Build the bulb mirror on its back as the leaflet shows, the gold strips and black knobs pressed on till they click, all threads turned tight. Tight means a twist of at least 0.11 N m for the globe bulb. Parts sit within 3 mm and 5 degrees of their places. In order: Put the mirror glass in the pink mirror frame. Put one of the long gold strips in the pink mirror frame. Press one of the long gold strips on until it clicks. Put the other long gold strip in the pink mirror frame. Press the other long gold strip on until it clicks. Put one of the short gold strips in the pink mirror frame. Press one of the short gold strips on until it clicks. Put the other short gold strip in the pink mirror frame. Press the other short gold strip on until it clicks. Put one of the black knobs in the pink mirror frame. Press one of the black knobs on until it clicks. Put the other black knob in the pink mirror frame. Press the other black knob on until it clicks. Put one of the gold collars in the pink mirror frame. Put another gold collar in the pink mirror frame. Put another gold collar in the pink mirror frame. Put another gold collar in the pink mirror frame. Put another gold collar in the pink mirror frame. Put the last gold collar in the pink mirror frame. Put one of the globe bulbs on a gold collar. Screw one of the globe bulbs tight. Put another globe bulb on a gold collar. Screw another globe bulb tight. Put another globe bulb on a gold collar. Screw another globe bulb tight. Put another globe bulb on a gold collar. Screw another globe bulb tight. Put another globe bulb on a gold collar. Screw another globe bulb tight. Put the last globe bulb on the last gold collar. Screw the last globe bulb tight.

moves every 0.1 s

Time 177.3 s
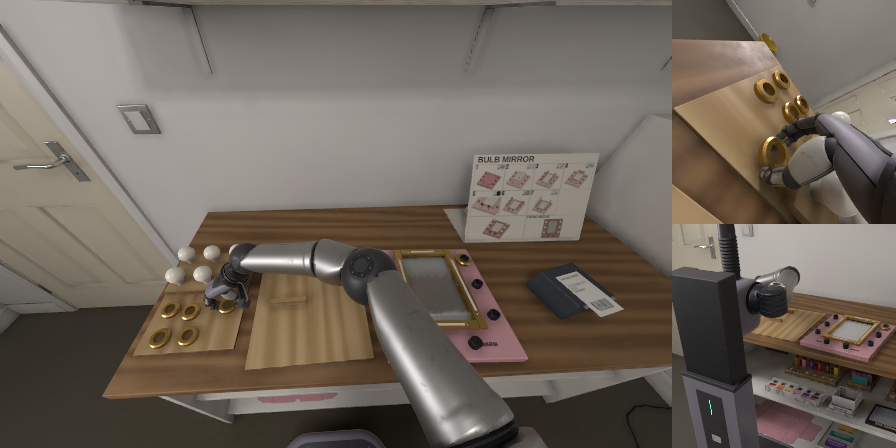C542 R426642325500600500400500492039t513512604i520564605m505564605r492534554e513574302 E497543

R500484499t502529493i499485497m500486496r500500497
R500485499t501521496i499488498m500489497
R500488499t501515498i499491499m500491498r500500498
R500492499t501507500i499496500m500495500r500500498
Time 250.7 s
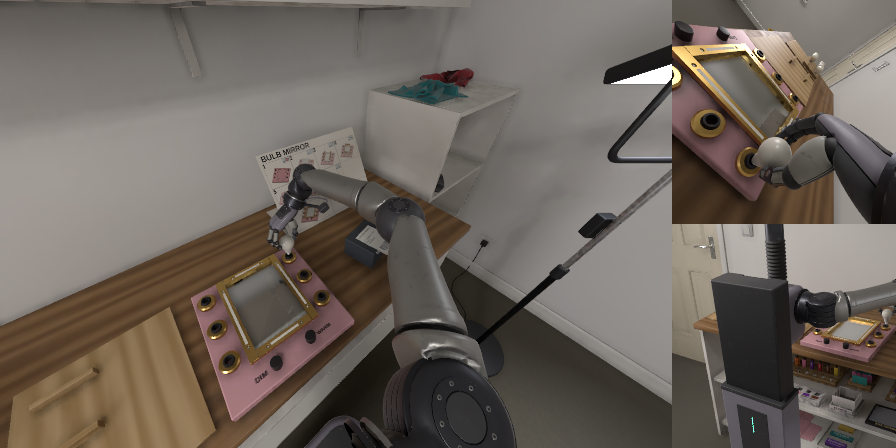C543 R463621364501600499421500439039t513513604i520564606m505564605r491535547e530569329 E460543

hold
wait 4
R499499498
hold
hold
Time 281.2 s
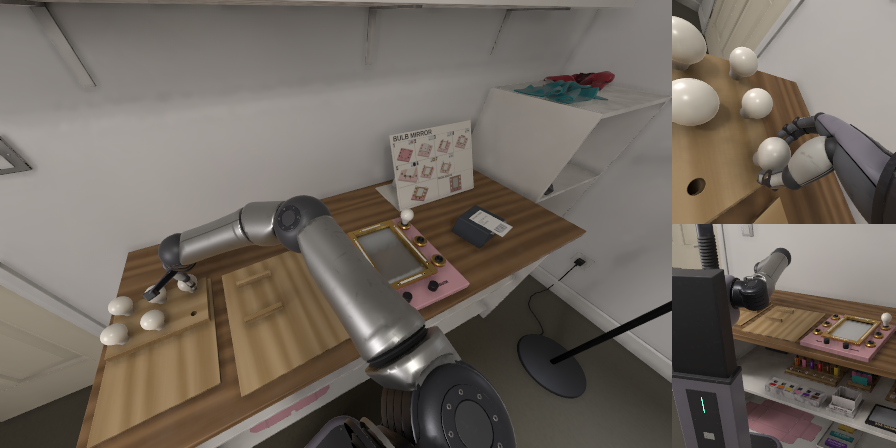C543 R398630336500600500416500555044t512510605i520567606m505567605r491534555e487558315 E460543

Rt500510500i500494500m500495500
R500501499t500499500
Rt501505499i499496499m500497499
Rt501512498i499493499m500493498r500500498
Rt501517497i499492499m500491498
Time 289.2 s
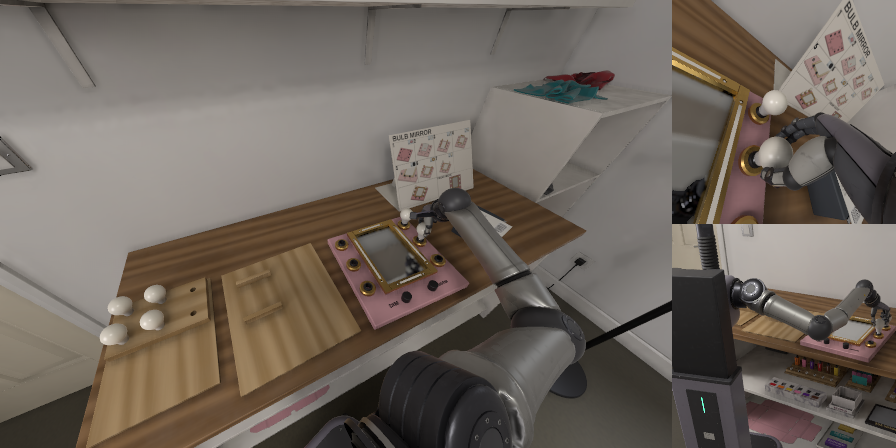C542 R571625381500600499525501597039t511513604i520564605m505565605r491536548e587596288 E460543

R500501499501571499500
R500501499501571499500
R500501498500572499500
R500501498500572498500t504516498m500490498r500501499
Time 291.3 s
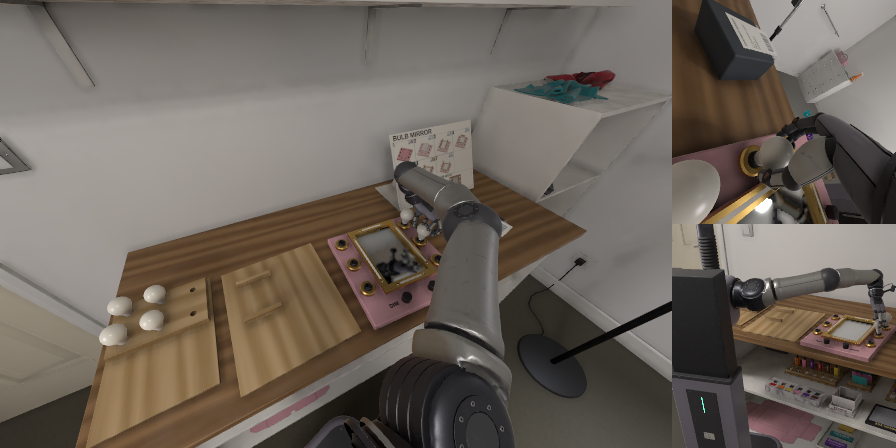C543 R572625381499600498585500448046t513508605i521567605m505567605r491536547e558566321 E460543

R501498499502443509500t500499500m500504500r500499504
R499499500501435510500i499502500r500499504
R497500501500433510500r500499505e545554459
R496499502499432510500t499501500r500499504
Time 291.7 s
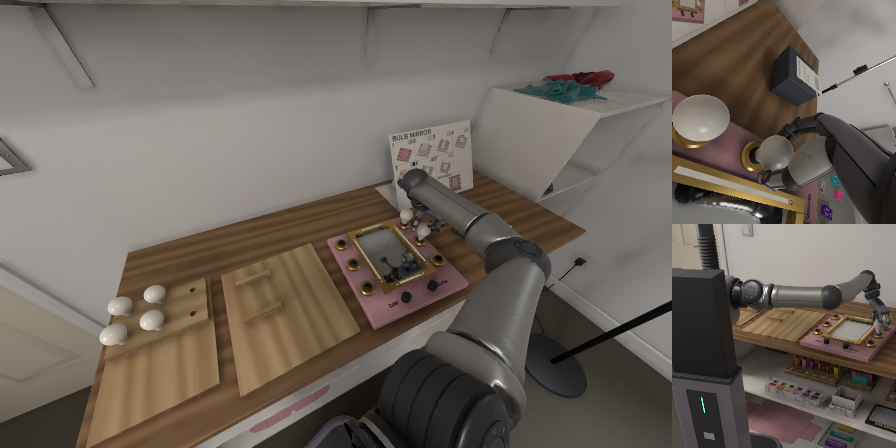C542 R571626381488599494598513516050t513508605i520571605m505571605r491535552e576576309 E460543

R499498502497433508500r500499504
R501497501495432507500
R501498501494432506500
R499499501492432505500
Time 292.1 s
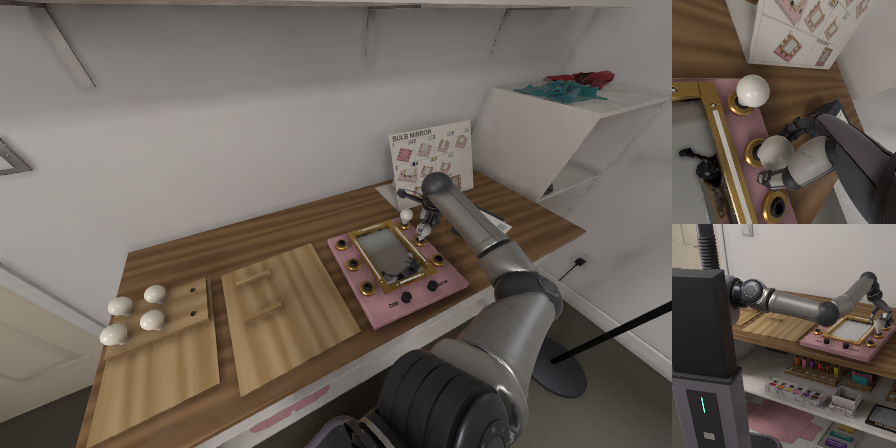C542 R571625381489597479559523578050t512508605i520571605m505571605r491534555e582588300 E460543

R498499502492432503500
R497499501491432501500
R496499501491431499500
R496499500491431498500
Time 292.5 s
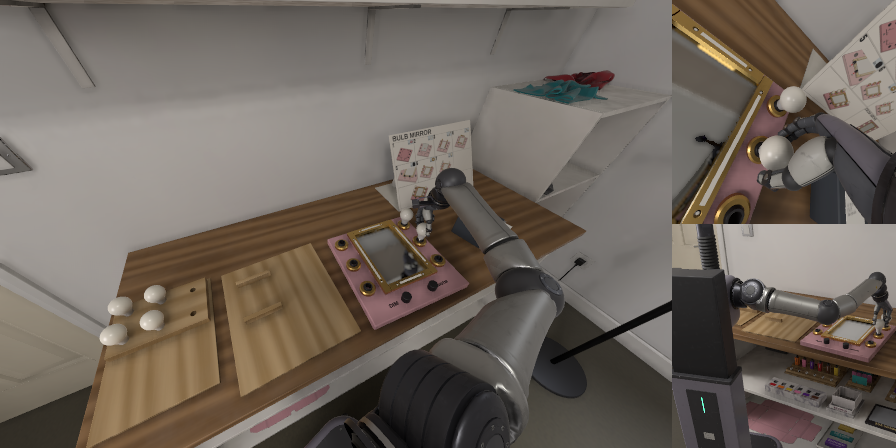C542 R571625381509594467489534594050t512508605i520571605m505571605r491534555e582586300 E460543

R495499500492431496500
R495499498493432495500
R496499497494432494500
R496499496495432493500
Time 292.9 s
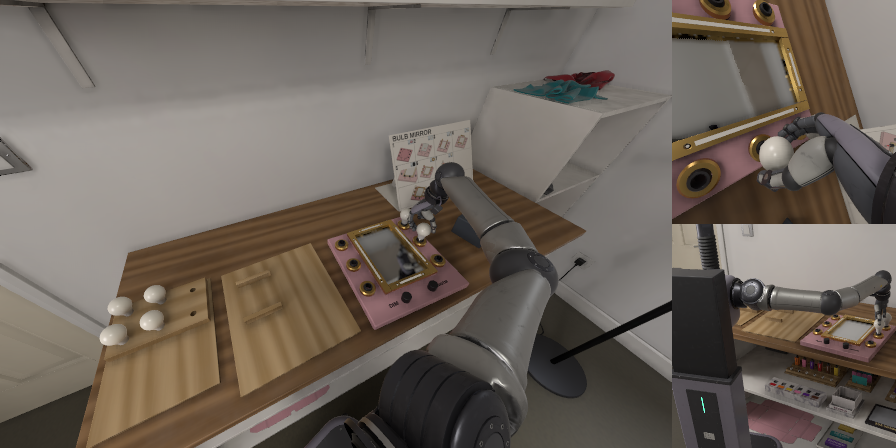C543 R571625381537590478430543558050t512508605i520571605m505571605r491534555e579579305 E460543

R497499496497432494500
R498499495499432496500
R500499494500431498500
R501499494500431500500
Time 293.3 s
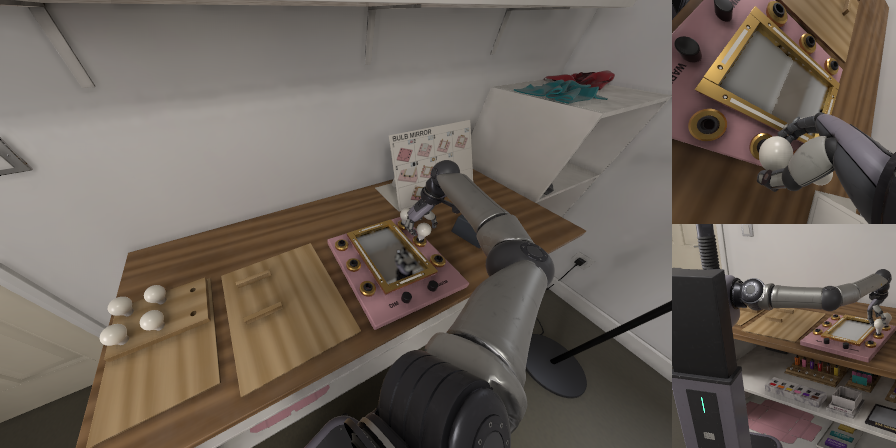C543 R571625381546588510412547493050t512508605i520571605m505571605r491534555e577576308 E460543

R501499495500431500500
R502499496500432501500
R502499496500432501500
R503499496500433501500t500504500i500496500m500496500
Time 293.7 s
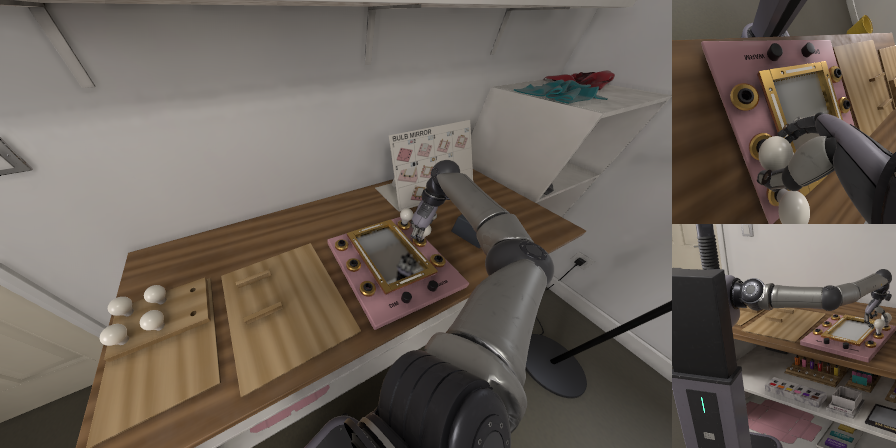C543 R571625381526588539441546434050t512508605i520570605m505570605r491534555e576576308 E460543

R503499497500440500500t500510500i500490500m500495500
R503499498500451500500t500505500i500495500m500495500
R501499499500469500500t500499500i500495500m500495500
R500499499500489500500t500500499i500499500m500499500
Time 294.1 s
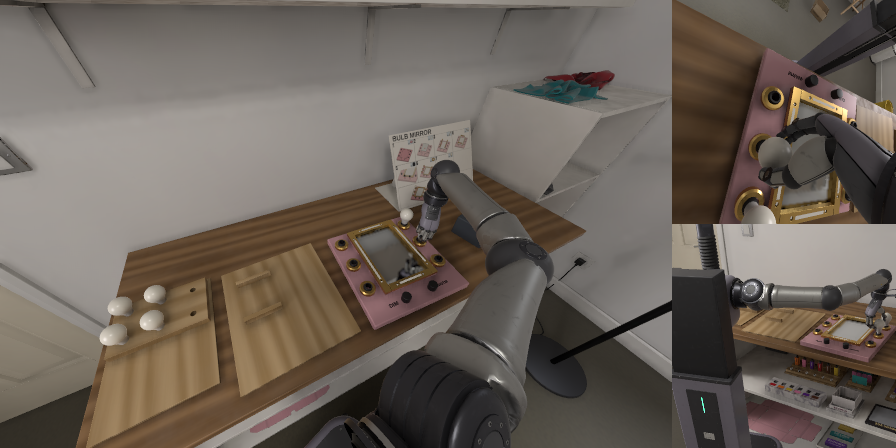C542 R571625380503589546480546413042t513511605i520565606m505566605r491534555e576576308 E460543

R497500500501518500500t500507499i500496499m500498499
R496500501501544500500t500514498i500494499m500496499r500500497
R495500501500562500500t501517498i499492499m500494499
R494499502500571500500i499492499m500493499
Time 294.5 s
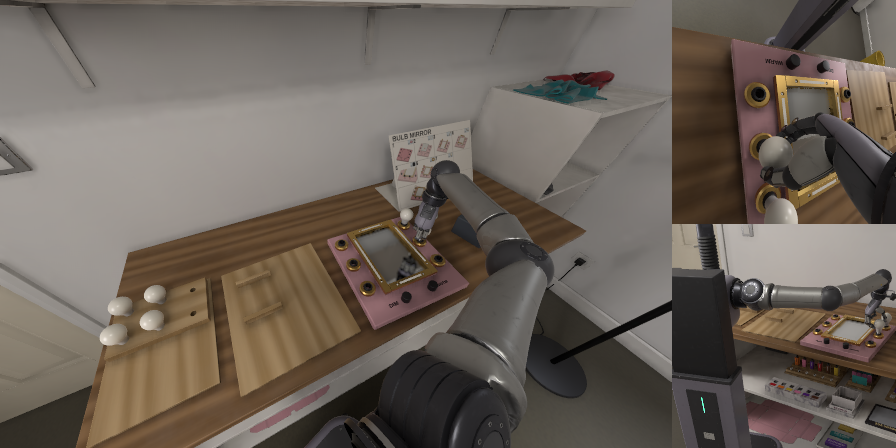C542 R571625381524588540444547432039t512513604i520565605m505566605r491534553e577576308 E460543

R495500503500573500500i499490499r500500498
R496500504500574500500m500492498r500500498
R497500504500574500500r500500498
R498500505500575500500
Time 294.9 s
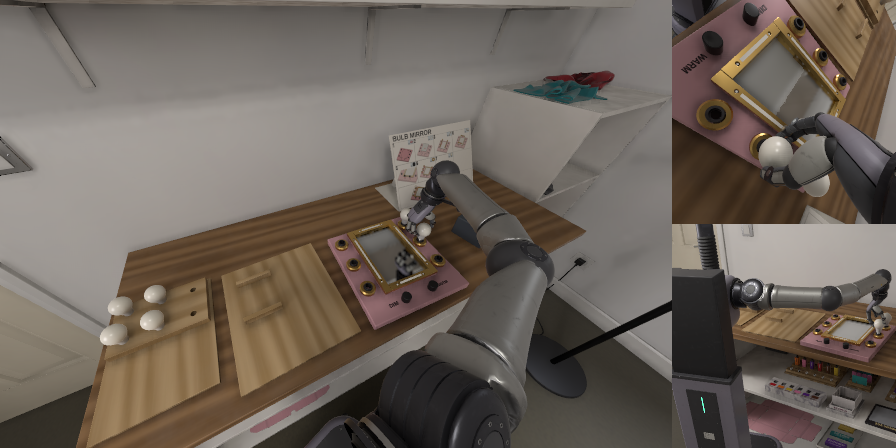C542 R571625381547588509412547495039t512513604i521565606m506565605r491534550e577576308 E460543

R499500505500575500500t502515497r500501498
R501500505500574500500
R502500504500574500500
R503500504500574500500t503516497r500501498
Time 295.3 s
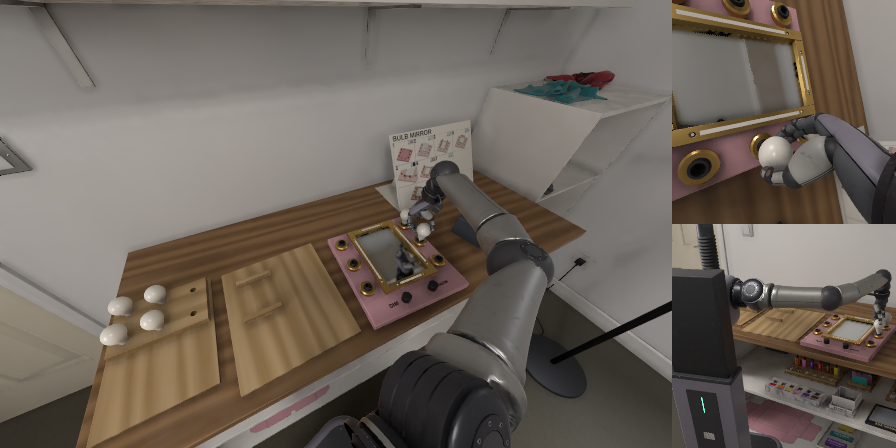C543 R571625381538588472437547562039t512513604i521564606m506565605r491535549e577576308 E460543

R504500503500575499500
R504500502500575499500
R504500500500574499500
R505500499500574499500
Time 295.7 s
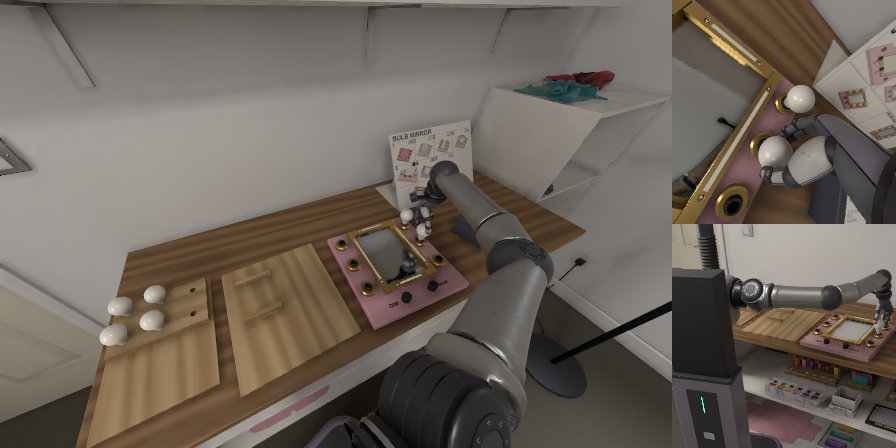C543 R571625382505588452504548588039t513513604i521564606m506565605r491536547e576576308 E460543

R505500498500574499500
R505499497500574499500
R504500496500574499500
R503500495500575499500
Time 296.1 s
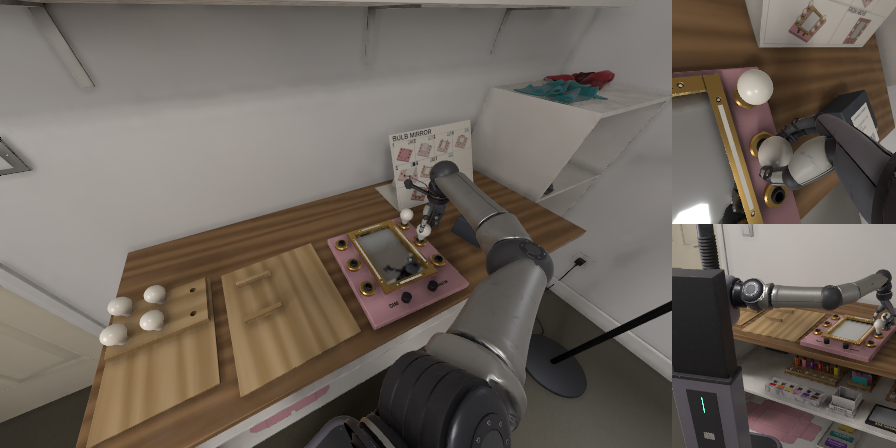C543 R572626382469588463568548556039t513513604i521564606m506565605r491536547e576576308 E460543

R502500494500575499500
R501499494500575499500
R500499494500574499500
R499500493500574499500
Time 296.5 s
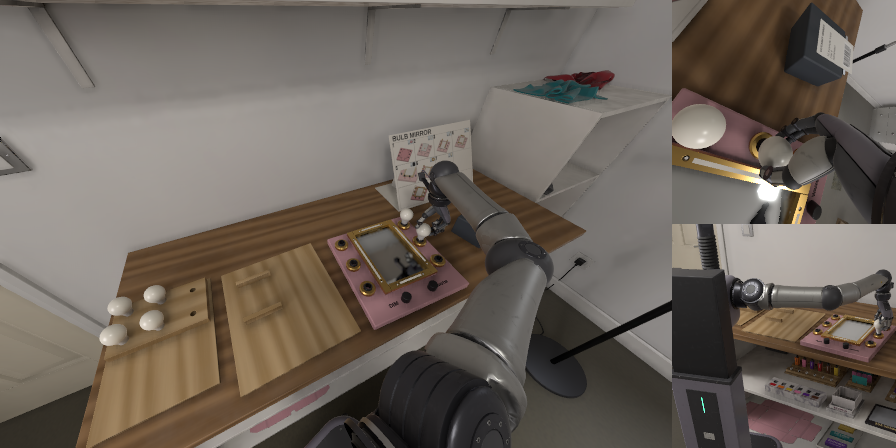C543 R572626381453588499587547487039t513513604i521564606m506565605r491536547e576576308 E460543

R498500494500574499500
R497500494500573500500t501512499i499493499m500495499
R497499495500565500500t500504500i499498500m500498500
R497499496500554500500t500499500i500501500m500501500
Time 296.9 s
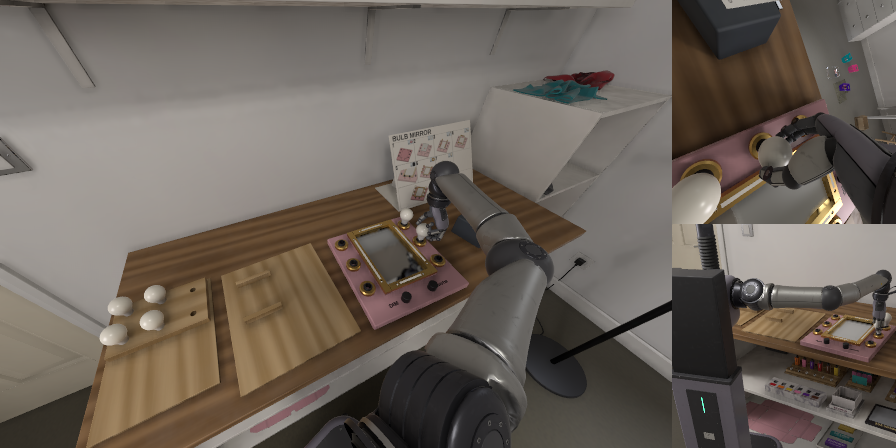C542 R572626381466588533553547430040t513512605i520565606m506565605r491536547e576576308 E460543

R497500497499535500500t500498500i500502500m500502500
R498500498499519500500t501497500i500503500m500503500
Rt501496500i500504500m500504500
Rt500497500i500505500r500499504
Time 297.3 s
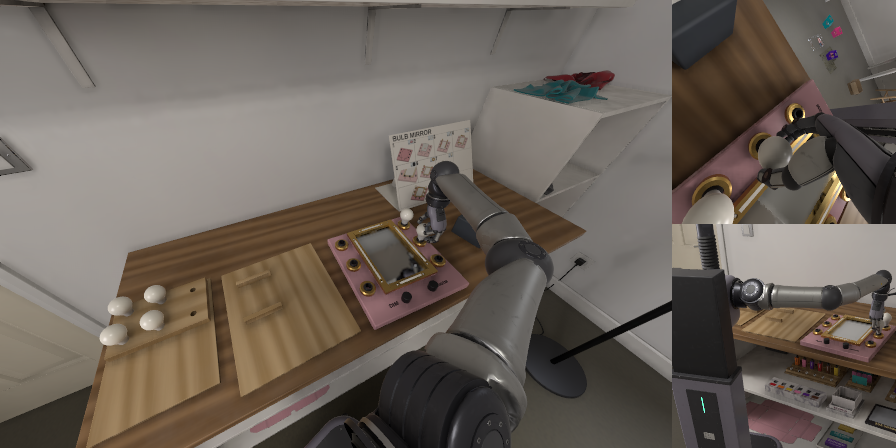C543 R572626380474588539535546419048t513509605i521569606m506569605r491536547e576576308 E460543

Ri500503500
Rt499500500r500499504
R500499500501487500500r500499504
R501499501501465500500r500499504
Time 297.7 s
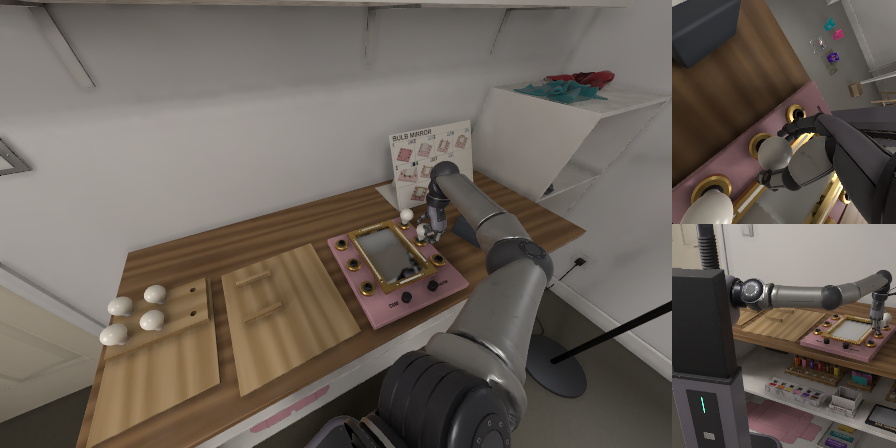C543 R572626381471588537541546421050t513508605i521571606m506570605r491534553e576576308 E460543

R502499503501444500500
R502499504500432500500r500500502
R501499504500428500500
R500499504500426500500
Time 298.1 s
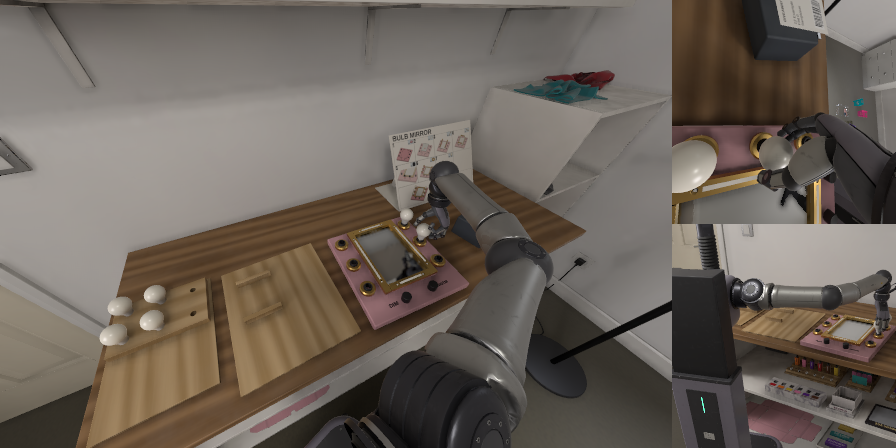C543 R572626381453588509583547469050t513508605i521571606m506570605r491534555e576576308 E460543

R499499504500425500500
R498499504500425500500
R497499504500425500500
R496499504500425500500
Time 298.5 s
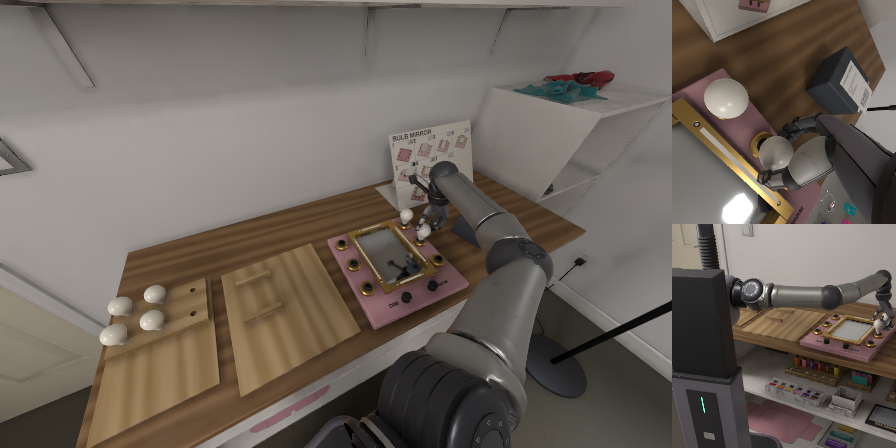C543 R572626382462588471578548541050t513508605i521571606m506570605r491534555e576576308 E460543

R495499503500425500500
R495499502500425500500
R494499500501425501500
R494499499501425501500
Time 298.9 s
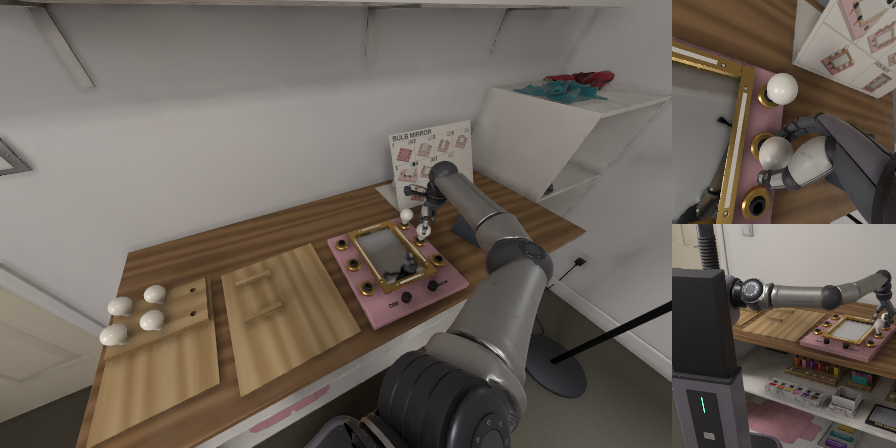C543 R571626382496588452521548585050t513508605i521571606m506570605r491534555e576576308 E460543

R494499498501425501500
R495499497500425500500
R495499496500425500500
R496499495500426500500
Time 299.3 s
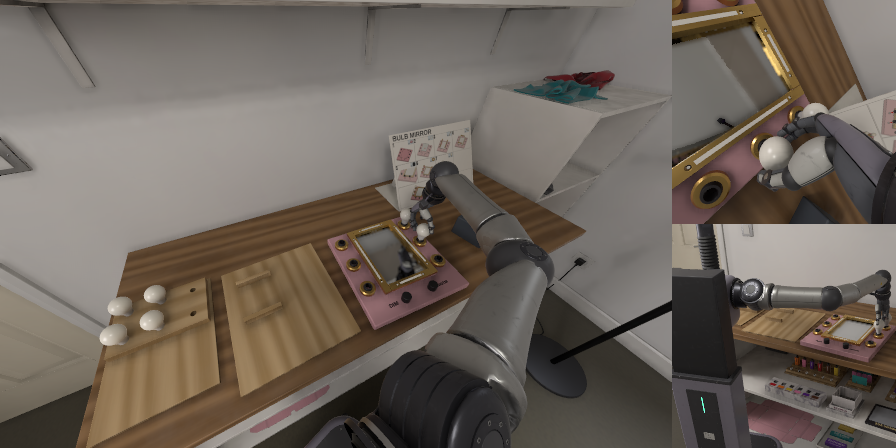C543 R571626381533588465450548572050t513508605i521571606m506570605r491534555e577576308 E460543

R497499495500426500500
R498499494500426501500
R498499494500425501500
R499499494500425501500
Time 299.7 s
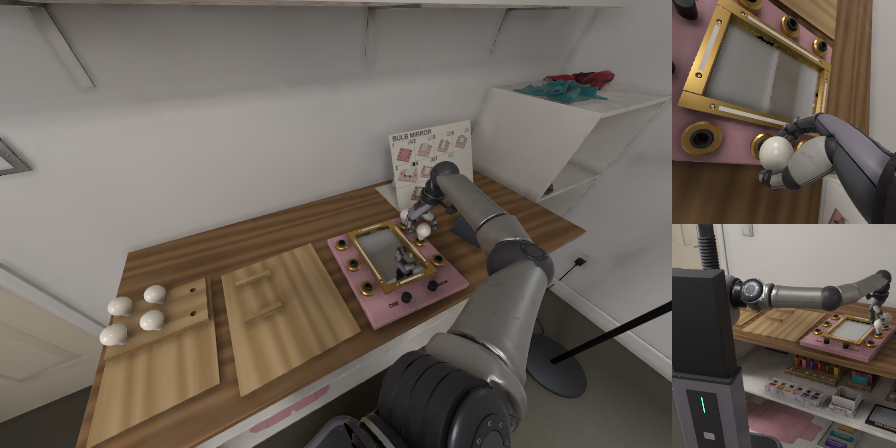C543 R571626381547588500413547512050t513508605i521571606m506570605r491534555e577576308 E460543

R500499494501425501500
R502499495501425501500
R503499495500425500500
R503499496500426500500
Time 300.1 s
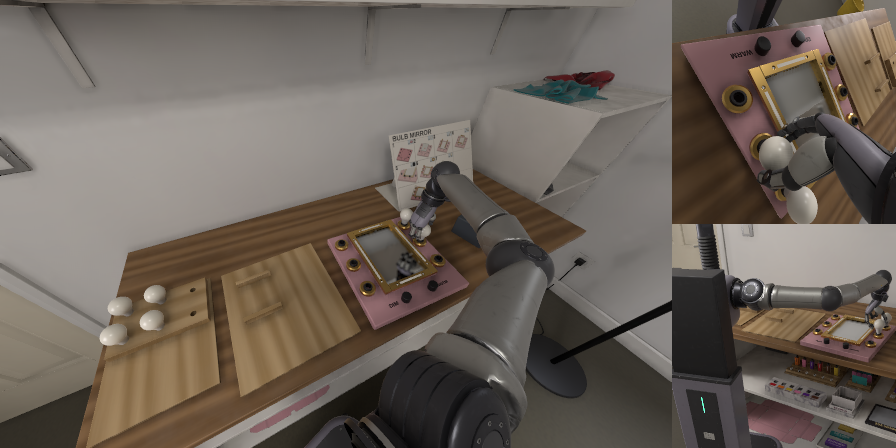C543 R571626381531588535433547443050t513508605i521571606m506570605r491534555e577576308 E460543

R503499497500431500500t500508500i499493500m499495500
R503499498500440500500t500510500i499490500
R502499498500456500500t500504500m500495500
Rt500498500i500500499m500495500
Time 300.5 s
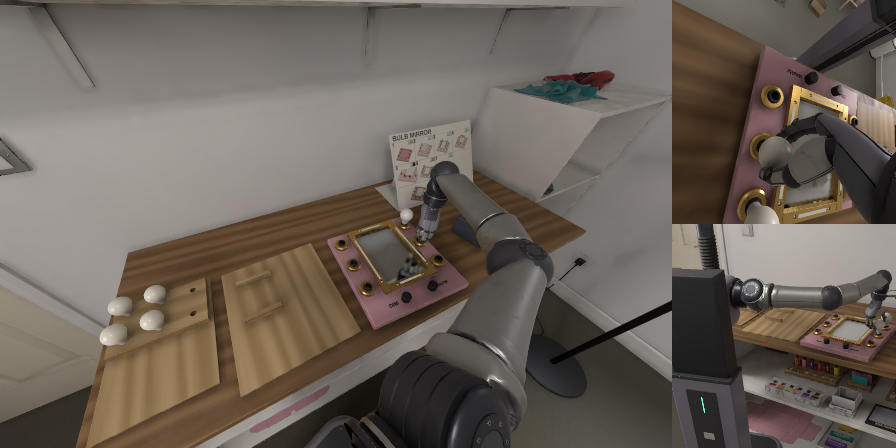C543 R571626380504588547479546414041t513512605i520565606m505566605r491534555e576576308 E460543

R499499499500502500500t500505499i500497499m500498499
R497499500500531500500t500513498i500494499m500497499r500500498
R495499501500554500500t501518497i499491499m500495498
R494499502500567500500m500494499r500500497
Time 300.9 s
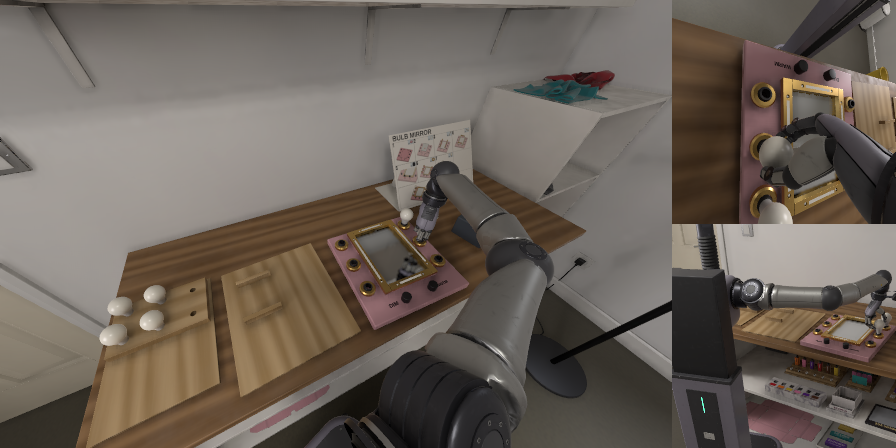C543 R571626381519588543452546425039t512513604i520565605m505566605r491534554e576576308 E460543

R494499502500573500500i499491498m500493498
R495500503500574500500r500500498
R496500504500574500500r500500498
R497499504500574500500
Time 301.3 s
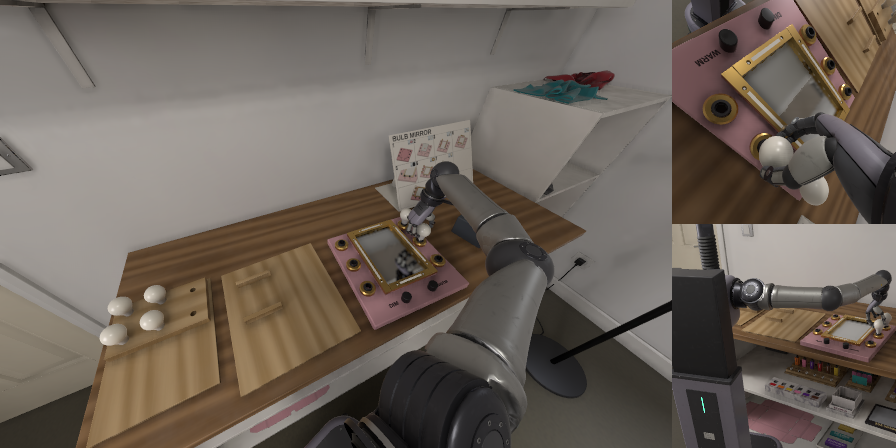C542 R571626381545588515413547484039t513513604i521565605m505565605r491534551e577576308 E460543

R498499505500574500500r500500498
R499499505500575500500
R501499505500575500500r500501498
R502499504500575500500
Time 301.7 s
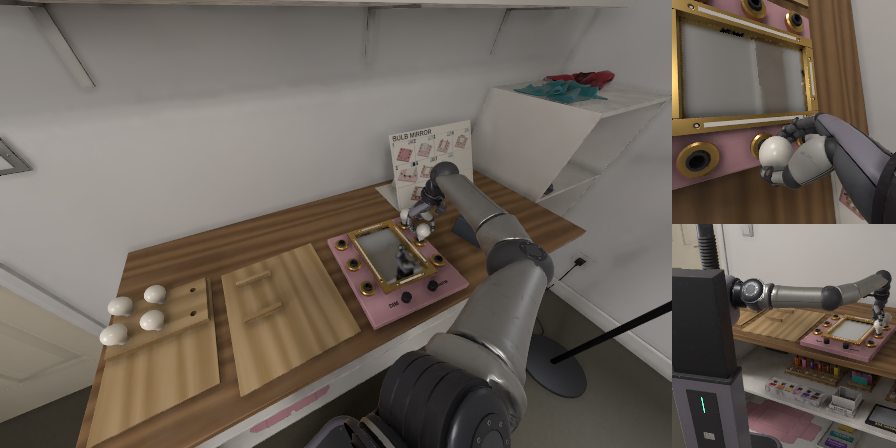C543 R571626381541588476430548554039t513513604i521565605m506565605r491535549e577576308 E460543

R503499504500574499500
R503499503500574499500t502516497i498491499r500501498
R504499502500574499500
R505499500501574499500
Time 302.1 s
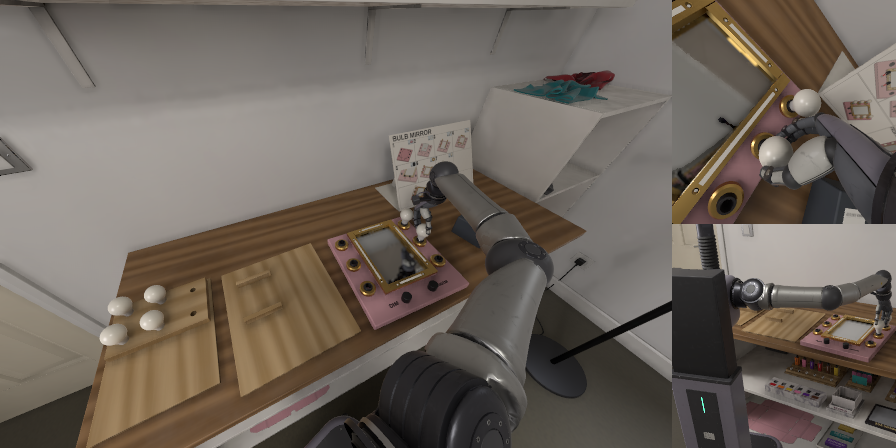C543 R571626382511587453493548587039t513513604i520565605m505565605r491536547e576576308 E460543

R505499499501574499500
R505499498501575499500
R504499497500575499500
R504500496500575499500
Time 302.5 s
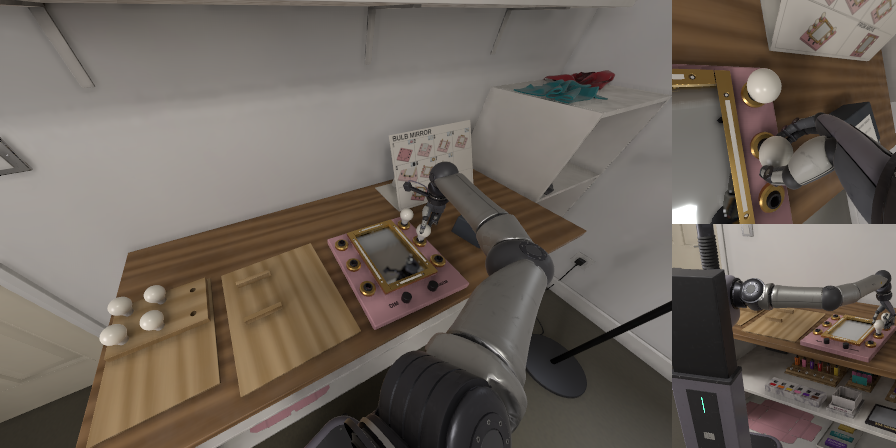C543 R572626381473588460561548564039t513514604i520565605m505566605r491536547e577576308 E460543

R503500495500574499500
R503499494500574499500
R502499494500574499500
R500499494500574499500
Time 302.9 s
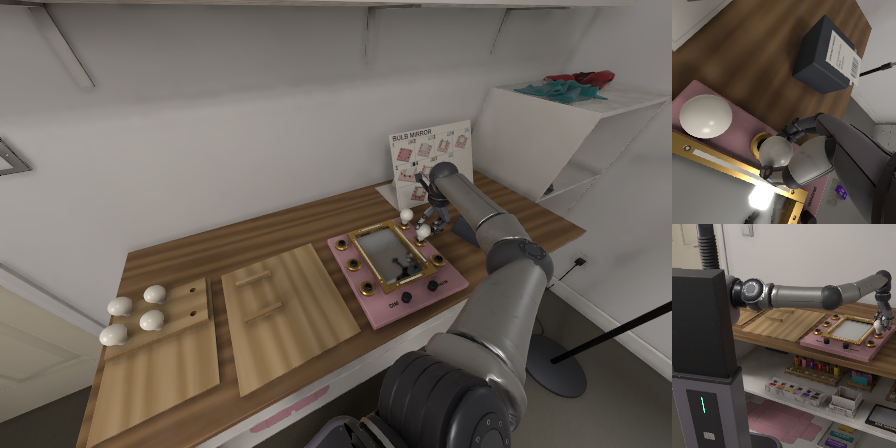C543 R572626381453588493588547498039t513514604i520565605m505565605r491536547e576576308 E460543

R499499493500574499500
R498499493500575500500
R497499494500570500500t501508499i500495500m500496500
R497499495500561500500t499500500i500499500m500499500
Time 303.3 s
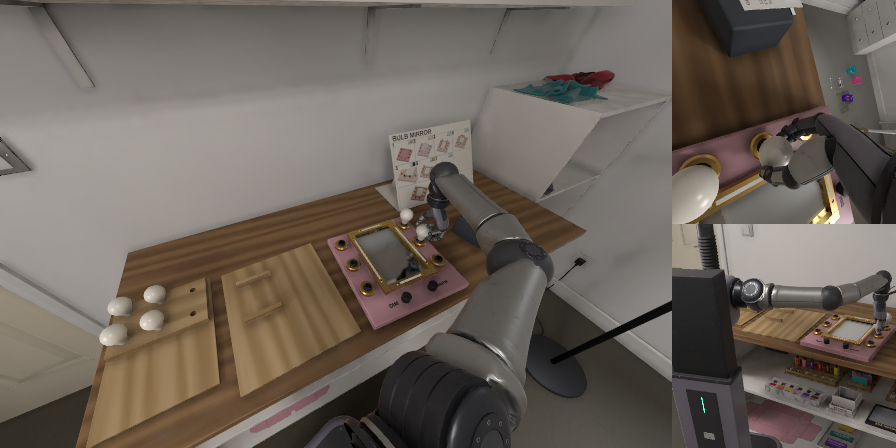C543 R572626381463588529560547435040t513513604i520565606m505566605r491536547e576576308 E460543

R497499496499545499500t500498500i500501500m500501500
R498499497499526500500t500497500i499503500m500503500
Rt500497500i500504500m500504500
R499499499500504500500i500504500
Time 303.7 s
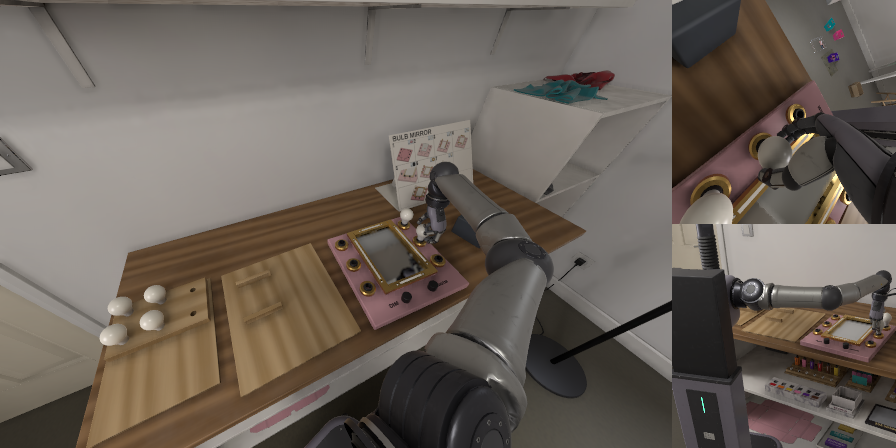C543 R572626380473588538537546420047t513510604i520569606m505569605r491536547e576576308 E460543

Rt500498500r500499501
Rr500499504
Rr500498506
R500499500500496500500r500499506
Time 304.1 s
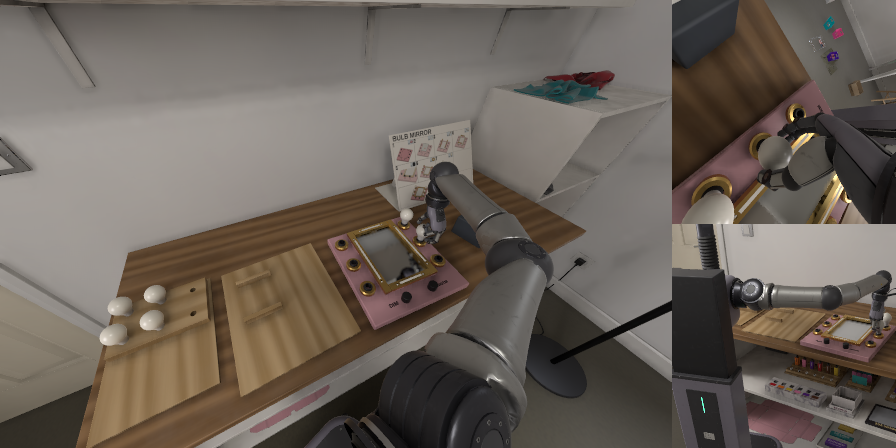C543 R572626381474588539537546419049t513508604i520570606m506570605r491534551e576576308 E460543

R501499501500477500500r500499504
R502500502500454500500r500500503
R502500503500437500500
R501499504500429500500
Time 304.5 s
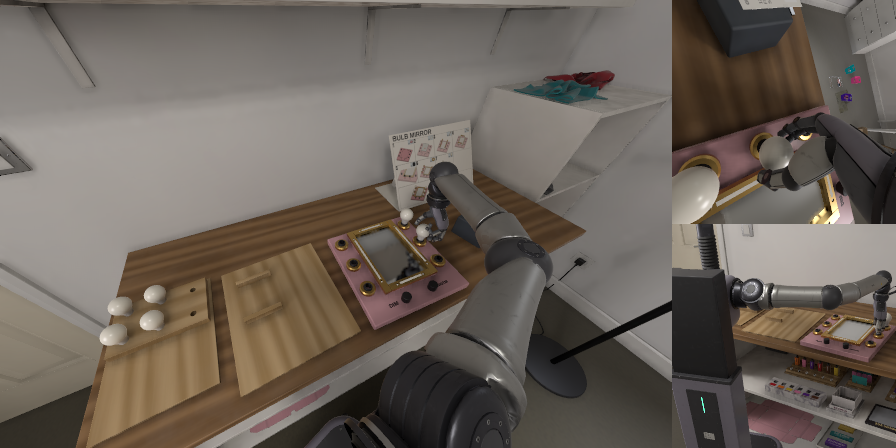C543 R572627381458588522570547446049t513508604i520570606m505570605r491534555e576576308 E460543

R500499504500426500500
R499499504500425500500
R499499504500425501500
R498499504500425501500
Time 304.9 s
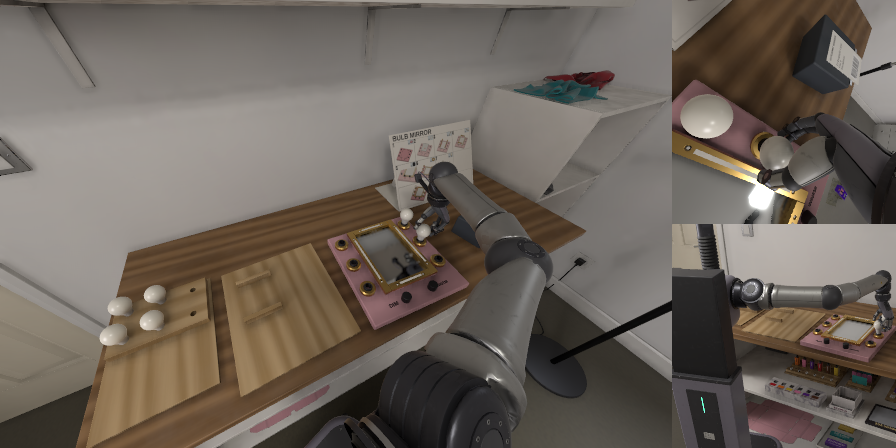C543 R572626381455588483587547516049t513508604i520570606m505570605r491534555e576576308 E460543

R497499503500425500500
R495499503501425500500
R494499502501425500500
R494499501500425500500
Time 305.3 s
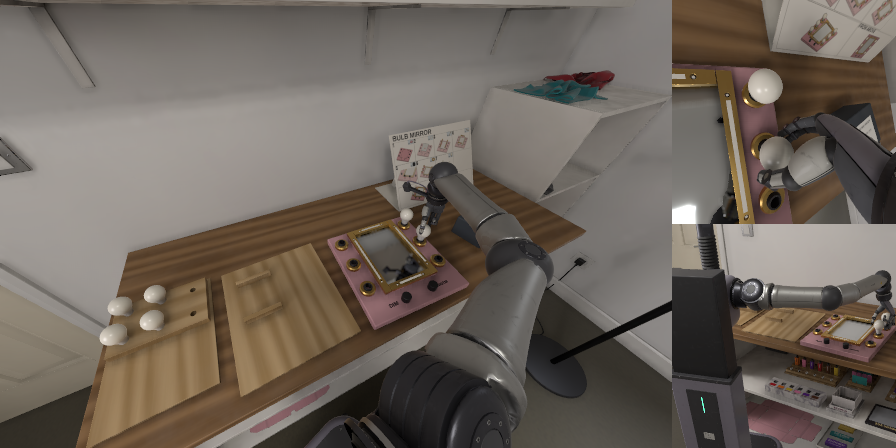C543 R571626382482588455545547575049t513508604i520570606m505570605r491534555e576576308 E460543

R494499500500426500500
R495499499500426500500
R495499498500425501500
R495499497500425501500
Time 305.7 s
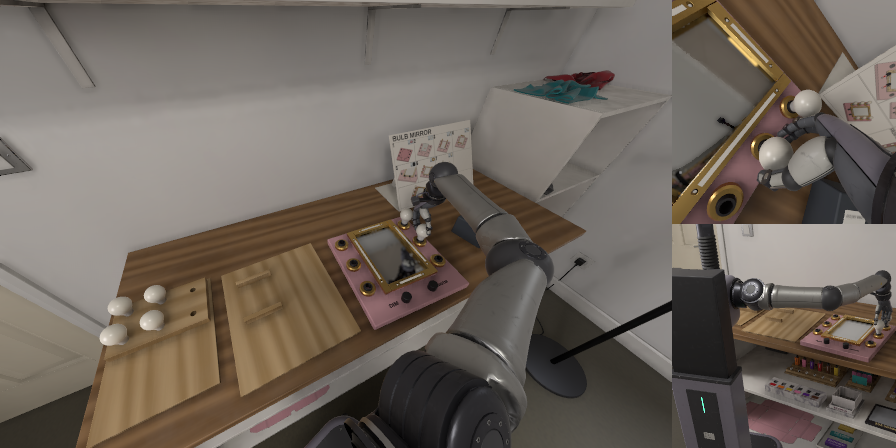C543 R571626382521588456474548584049t513508604i520570606m505570605r491534555e576576308 E460543

R495499495500425501500
R496499495501425500500
R497499494501425500500
R498499494500426500500
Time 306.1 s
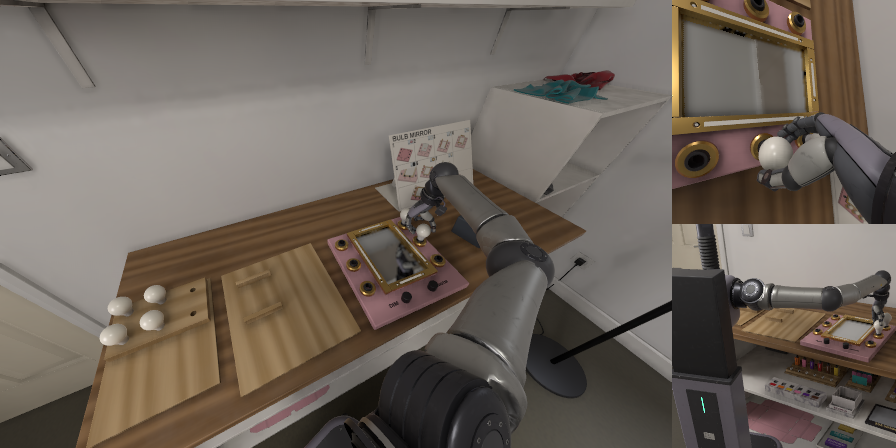C543 R571626381546588487420547537049t513508604i520570606m505570605r491534555e577577308 E460543

R499499494500426501500
R500499494500426501500
R501499494500425501500
R502499495500425500500
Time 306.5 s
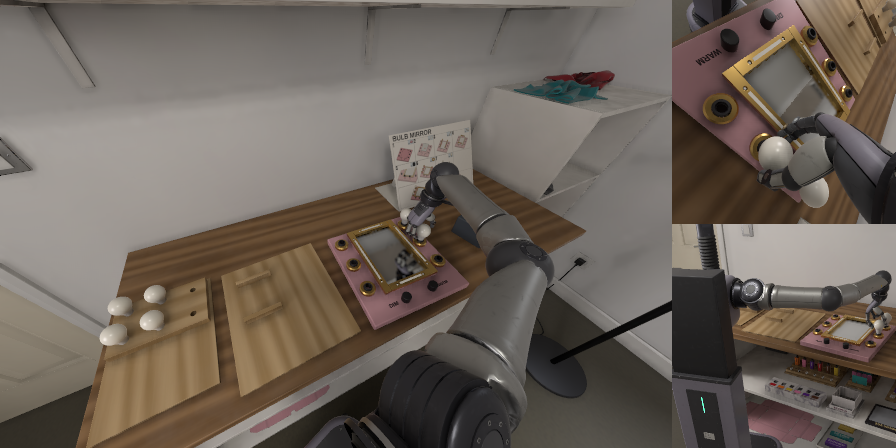C543 R571626381540588524419547465049t513508604i520570606m505570605r491534555e577576308 E460543

R503499495500425500500
R503499496500427500500t500504500i500496500m500496500
R503499497500435501500t500505500i500490500m500495500
R503499498500446501500t500505500i500495500
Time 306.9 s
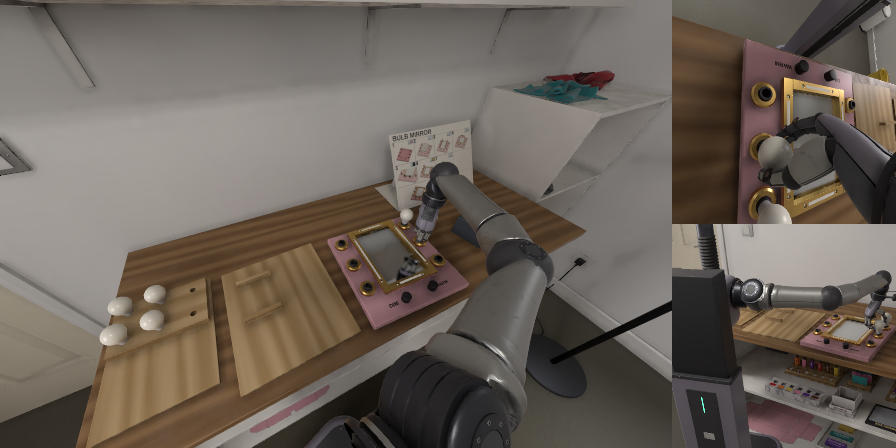C543 R571626381511588545467546418042t513511605i520565606m505566605r491534555e577576308 E460543

R502499499500466500500t500505500i500495500m500495500
R500499500500487500500t499499500i499500500m500495500
R498499500500518499500t500503500i499497500m500499500
R496500500500544499500t500510499i499494499m500497499r500500498
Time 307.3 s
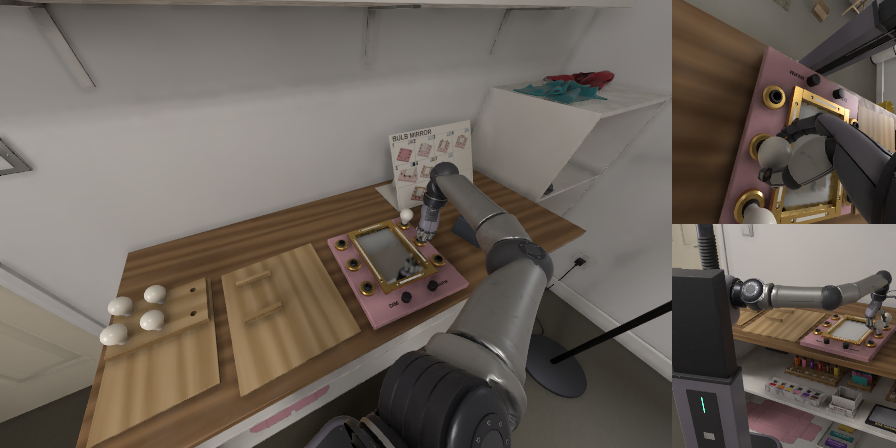C542 R571626381507589546474546415041t513511605i520565606m505565605r491534555e576576308 E460543

R494500501500562499500t501516497i499491498m500494498
R494500502500570500500r500500497
R495499503500573500500t501516497i499490498m499492498
R496499504500574500500r500500498
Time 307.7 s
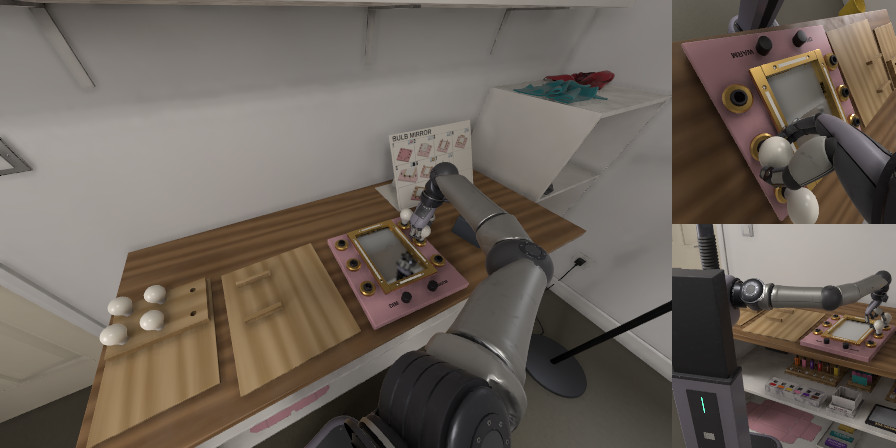C542 R571627381538588528423547457039t513513604i520564605m505565605r491534552e576576308 E460543

R496499504500575500500r500500498
R497499505500575500500r500500498
R499499505501574500500
R500499505501574499500t502515498r500501498
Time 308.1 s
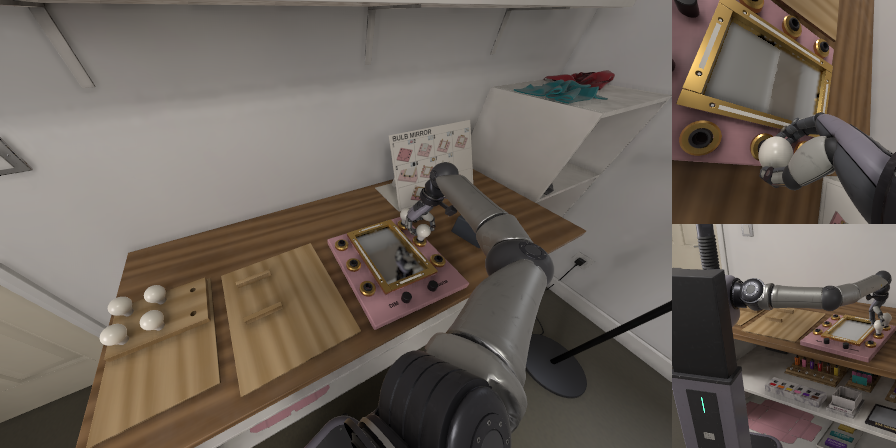C543 R571627381547588491417547528039t512513604i520564605m505565605r491534550e577576308 E460543

R501499504500574499500
R502499504500575500500
R503499503500575500500r500501498
R504499502501574500500
